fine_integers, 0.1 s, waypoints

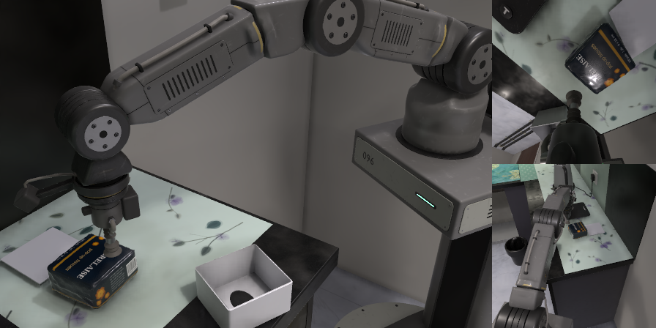R 712 72 90, 0 0 -100, 7 -100 0, 40. Base. Camera 793 670 569, -37 -78 -51, -90 43 0
71180,7175,9040,31353,1164,15,4000,0,0,0

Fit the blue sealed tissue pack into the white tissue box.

71283,6874,9106,31351,1144,29,4000,-7,12,-2
